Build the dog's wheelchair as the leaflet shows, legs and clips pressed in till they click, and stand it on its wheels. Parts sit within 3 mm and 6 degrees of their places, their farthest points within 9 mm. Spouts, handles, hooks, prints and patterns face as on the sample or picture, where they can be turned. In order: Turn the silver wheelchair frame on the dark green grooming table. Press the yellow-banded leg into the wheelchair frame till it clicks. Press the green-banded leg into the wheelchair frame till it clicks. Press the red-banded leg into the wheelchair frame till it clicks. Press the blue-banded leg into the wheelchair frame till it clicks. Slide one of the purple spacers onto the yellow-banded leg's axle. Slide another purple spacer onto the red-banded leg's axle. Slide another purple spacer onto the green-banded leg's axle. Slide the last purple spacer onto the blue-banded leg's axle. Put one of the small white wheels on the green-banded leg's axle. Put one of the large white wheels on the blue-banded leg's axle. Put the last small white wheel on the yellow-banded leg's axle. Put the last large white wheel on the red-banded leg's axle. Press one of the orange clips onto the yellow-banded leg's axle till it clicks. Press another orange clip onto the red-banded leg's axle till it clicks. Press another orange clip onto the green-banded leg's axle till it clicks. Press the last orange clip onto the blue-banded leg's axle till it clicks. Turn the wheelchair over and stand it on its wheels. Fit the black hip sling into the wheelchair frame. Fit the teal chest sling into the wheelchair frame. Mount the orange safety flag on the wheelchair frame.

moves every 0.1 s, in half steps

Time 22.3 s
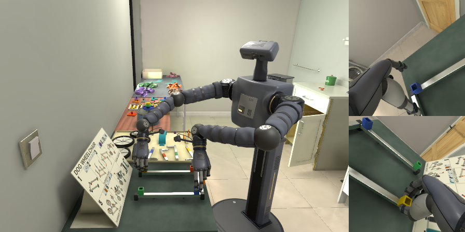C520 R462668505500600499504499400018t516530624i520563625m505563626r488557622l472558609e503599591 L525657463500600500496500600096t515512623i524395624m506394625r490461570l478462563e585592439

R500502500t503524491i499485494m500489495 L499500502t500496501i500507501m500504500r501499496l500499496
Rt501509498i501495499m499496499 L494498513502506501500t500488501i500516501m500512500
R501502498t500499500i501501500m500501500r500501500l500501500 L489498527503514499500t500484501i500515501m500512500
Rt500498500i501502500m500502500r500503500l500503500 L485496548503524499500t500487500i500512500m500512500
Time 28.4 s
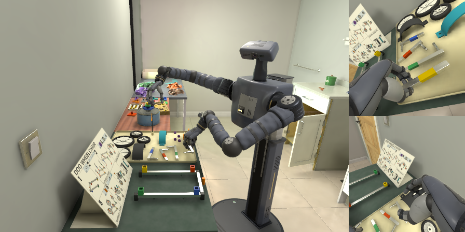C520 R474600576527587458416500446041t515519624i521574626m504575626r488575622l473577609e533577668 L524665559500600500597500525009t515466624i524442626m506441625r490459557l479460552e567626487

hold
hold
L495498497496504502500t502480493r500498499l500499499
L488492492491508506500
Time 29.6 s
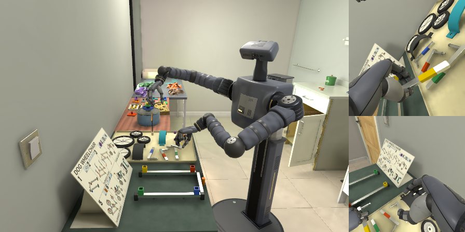C520 R474600576527587458416500446041t515519624i521574626m504575626r488575622l473577609e533577668 L509655545469591472595528486009t515466624i524442626m506441625r490457556l478458551e567622478

L467480470478524519500
L469480471478522519500
L469480471478522519500
L468482469478522519500
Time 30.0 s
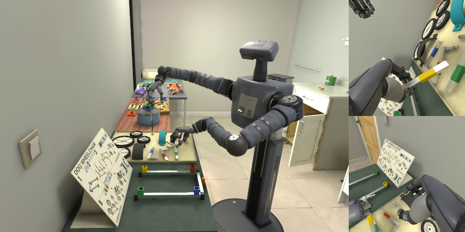C520 R474600576527587458416500446041t515519624i521574626m504575626r488575622l473577609e533577668 L501651538451579464586537464009t515466624i524442626m506441625r490457556l478458551e567616470

L468482469478522519500
L468480469479524517500e505462465
L468480469479524517500e506462466
L468482469478522519500e508466467
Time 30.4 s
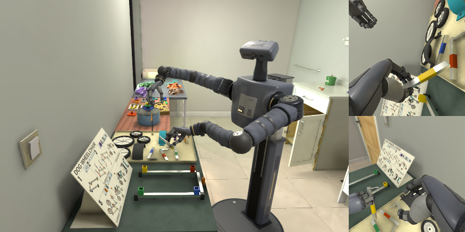C520 R474600576527587458416500446041t515519624i521574626m504575626r488575622l473577609e533577668 L493646531434565461572540443009t515466624i524442625m506441625r490457556l478458551e569608462

L468482469478522519500
L467482467478522519500
L467482467478524519500
L467480467479524517500
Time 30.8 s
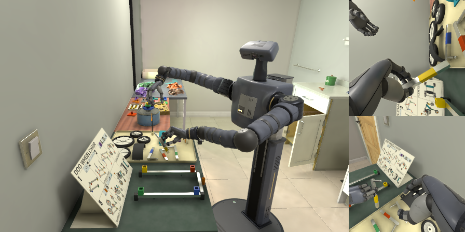C520 R474600576527587458416500446041t515519624i521574626m504575626r488575622l473577609e533577668 L485641524419547464555537425009t515466624i524442625m506441625r490457556l478458551e571602455

L468482466479522517500
L467482467478522519500e513480477
L467480467478524519500
L467480467478524519500
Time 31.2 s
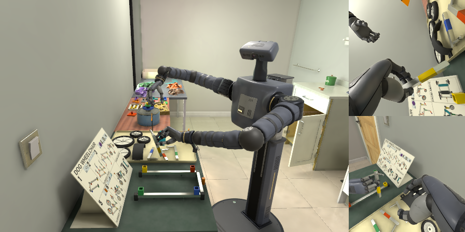C520 R474600576527587458416500446041t515519624i521574626m504575626r488575622l473577609e533577668 L477636517408530473536528411009t515466624i524442625m506441625r490457556l478458551e575598450

L467480467478522519500
L467482467480522518500
L468482469480522518500e514516490
L469484467479520517500e510504492
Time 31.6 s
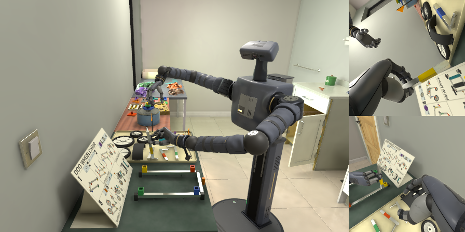C520 R474600576527587458416500446041t515519624i521574626m504575626r488575622l473577609e533577668 L469632511402513485517517403009t515466624i524442625m506441625r490457556l478458551e578601447

L470484472480520515500e501496498
L472490474483518515500e489480505
L477500480485516511500e483478510
L486514488490512508500e488492511
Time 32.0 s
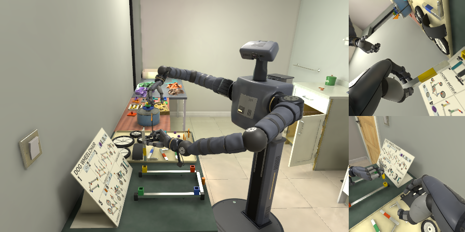C520 R474600576527587458416500446041t515519624i521574626m504575626r488575622l473577609e533577668 L463631506400503497504505400009t515466624i524442625m506441625r490457556l478458551e577598448

L495524494495506504500
L498528499
L502520501
L502510501
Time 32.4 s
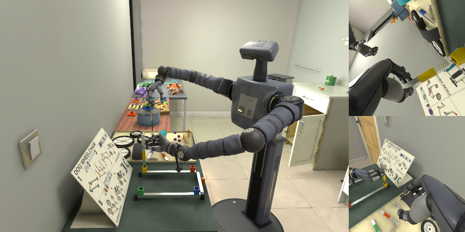C520 R474600576527587458416500446041t515519624i521574626m504575626r488575622l473577609e533577668 L463636505400502498502504400009t515466624i524442625m506441625r490457556l478458551e575599449

hold
hold
Li498511496m500510496
L501502498
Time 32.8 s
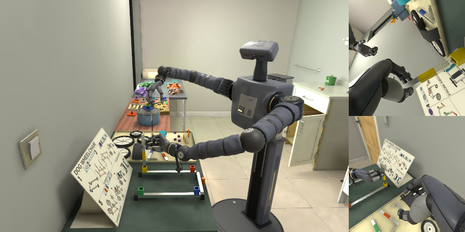C520 R474600576527587458416500446041t515519624i521574626m504575626r488575622l473577609e533577668 L463636505400502498502504400009t515466624i524442625m507441625r490457556l478458551e575599450

L503504499499500502500
L503508499501502503500
L503510499501502503500
L503512499
